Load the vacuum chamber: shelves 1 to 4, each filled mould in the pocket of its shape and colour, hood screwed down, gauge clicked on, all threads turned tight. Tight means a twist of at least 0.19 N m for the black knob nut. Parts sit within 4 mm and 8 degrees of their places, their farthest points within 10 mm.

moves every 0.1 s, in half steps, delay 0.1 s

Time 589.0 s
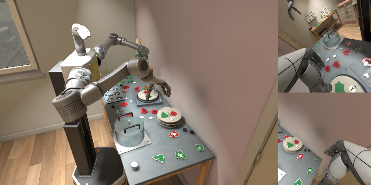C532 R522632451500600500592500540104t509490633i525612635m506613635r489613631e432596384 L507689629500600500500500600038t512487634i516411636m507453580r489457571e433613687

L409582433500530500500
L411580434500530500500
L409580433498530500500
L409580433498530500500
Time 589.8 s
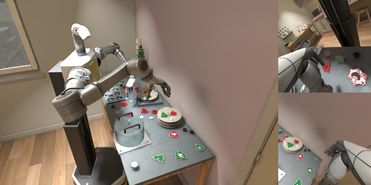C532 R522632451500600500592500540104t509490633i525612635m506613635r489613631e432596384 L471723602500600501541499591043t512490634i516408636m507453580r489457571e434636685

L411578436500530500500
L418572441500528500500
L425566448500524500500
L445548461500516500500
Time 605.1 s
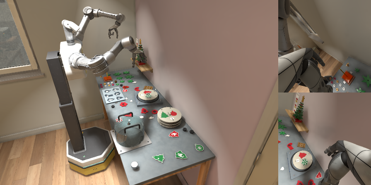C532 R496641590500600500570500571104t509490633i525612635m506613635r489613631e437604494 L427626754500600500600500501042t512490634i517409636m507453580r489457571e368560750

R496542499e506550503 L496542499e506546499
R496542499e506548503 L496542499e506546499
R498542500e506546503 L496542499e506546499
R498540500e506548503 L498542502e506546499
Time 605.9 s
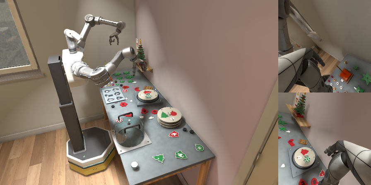C532 R496659590500600500570500571104t509490633i525612635m506613635r489613631e437622494 L427644754500600500600500501042t512490634i517409636m507453580r489457571e368579750

L496506499
hold
hold
hold
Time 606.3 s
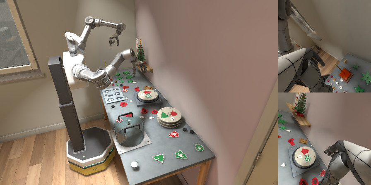C532 R496661590500600500570500571104t509490633i525612635m506613635r489613631e437626494 L427647754500600500600500501042t512490634i517409636m507453580r489457571e368582750

hold
Rm500499500
Ri498500500m499487501r500493501
Ri495500500m499454486r499465497
Ri493500500m499443464r500435471
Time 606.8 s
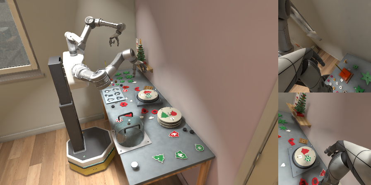C532 R496662590500600500570500571104t509490633i524612635m506609636r489612632e437626494 L427647754500600500600500501042t512490634i517409636m507453580r489457571e368582750

Ri494500499m501454452r500443448
Rm501480464r503471447
Rm501494485r501494473
Rm500498493
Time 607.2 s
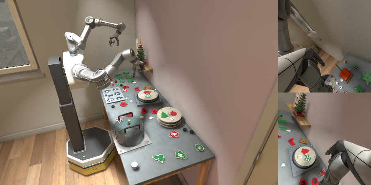C532 R496662590500600500570500571072t509490633i517609635m506548589r489544583e437626494 L427647754500600500600500501042t512490634i517409636m507453580r489457571e368582750

Rm500500495r500500496
R501504496500502500500t501505501i499500500m500500495
R508510487500504500500t501508501i499496500
R518524472500510500500t502511501i500493500
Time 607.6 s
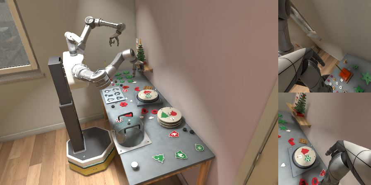C532 R497662590500600500571500571068t509493634i516607636m506547581r489544572e436626494 L427647754500600500600500501042t512490634i517409636m507453580r489457571e368582750

R534544453500516500500t500503501i500496501
R548560435500522500500t501517501i501485502m500500498r500500498
R558572422500526500500t500500499i500500499m501500500r500500499
R563578417500530498500i500503498m500500501
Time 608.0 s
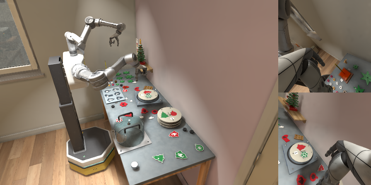C532 R505672579499600500579500561048t511506636i516595638m506547579r489544571e432627491 L427647754500600500600500501042t512490634i517409636m507453580r489457571e368582750

R564580413498530498500t499495499i499507498m500500501r500500501
R564580413498530498500t500507500i500495500
R566578415498530498500t501526499i501475500m500500497r500500498
R566580415500530498500t500500499i500499500m500501500r500499500
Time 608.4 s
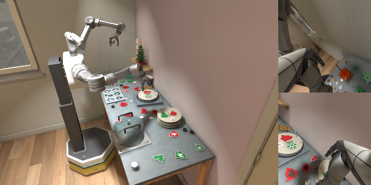C532 R517687564499600500589500546053t511503634i516599636m507547580r489544571e431630489 L427647754500600500600500501042t512490634i517409636m507453580r489457571e368582750

R564580415500530498500t499493499m500500501r500500501
R564580415498530498500t498486500
R566580415498532498500
R565578417498530498500e530554515
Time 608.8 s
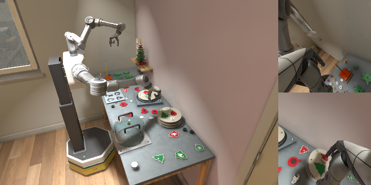C532 R530703546499600501596500527051t511505634i516597636m507547580r489543572e433637489 L427647754500600500600500501042t512490634i517409636m507453580r489457571e368582750

R566578415498530498500e533558519
R566578415498530498500i500501500e537562524
R566580415498532498500e540568530
R565578417498530498500
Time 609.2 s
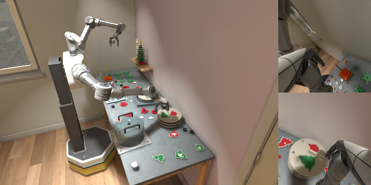C532 R544720529499600501600501506054t511503634i516598636m507547580r489544572e439648492 L427647754500600500600500501042t512490634i517409636m507453580r489457571e368582750

R565580419498530498500
R560580422498528498500
R555574432498526498500
R545558444498522498500
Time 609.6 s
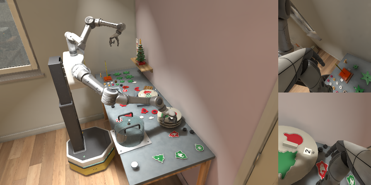C532 R557737512499600501599501486054t511503634i516599636m507547580r489544572e447662501 L427647754500600500600500501042t512490634i517409636m507453580r489457571e368582750

R532540462498516498500
R517520480496510497500
R507506495
hold
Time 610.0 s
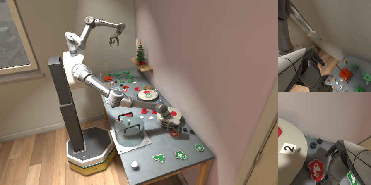C532 R565747502499600500597501474054t511503634i516599636m507547580r489544572e454672511 L427647754500600500600500501042t512490634i517409636m507453580r489457571e368582750

R498496502
hold
hold
hold
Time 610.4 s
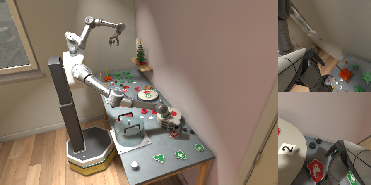C532 R565747502500600500597500474054t511503634i516599636m507547580r489544572e455672511 L427647754500600500600500501042t512490634i517409636m507453580r489457571e368582750

R495496503
R495494505
hold
R498496502
hold
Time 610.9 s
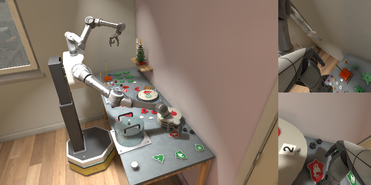C532 R565746503500600500597500474054t511503634i516599636m507547580r489544572e454672511 L427647754500600500600500501042t512490634i517409636m507453580r489457571e368582750

R498498502
R496508501500504498500
R495522503500506498500
R495534503500508498500
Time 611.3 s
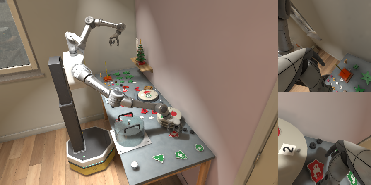C532 R565748503500600500596500472054t511503634i516599636m507547580r489544572e454673512 L427647754500600500600500501042t512490634i517409636m507453580r489457571e368582750

R497536504500508498500
R498532502t500503500i500497500
R498524502
R496512501t500503500i500497500
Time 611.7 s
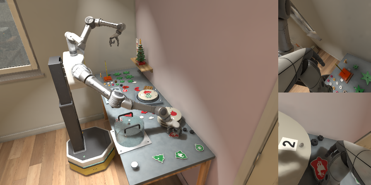C532 R565755503501600500595499468053t511503634i516598636m507547580r489544572e455677515 L427647754500600500600500501042t512490634i517409636m507453580r489457571e368582750

Rt500503500i500497500
Rt500504500i500497500
Ri500497500
Rt500504500i500497500
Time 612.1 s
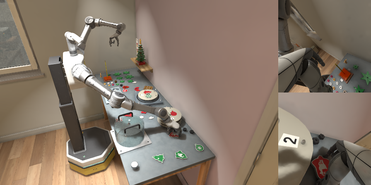C532 R565756503501600500595499468047t511507634i516593636m507547580r489544572e455679516 L427647754500600500600500501042t512490634i517409636m507453580r489457571e368582750

Ri500497500
Ri500496500
Rt500504500
Rt500503500i501498500m500500499r500500499
Rt500506500i501496500m500500497r500500497
Rt500506500m500500496
Rt500506500i500495500r500500497
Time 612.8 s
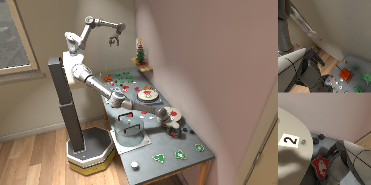C532 R565756503501600500595499468045t512507634i516591636m507547579r489544571e455679516 L427647754500600500600500501042t512490634i517409636m507453580r489457571e368582750

R498498502t500506500m500500497r500500497
R498486502t500506500m500500497r500500497
R498470502t500506500m500500497r500500497
R495442509500496500500
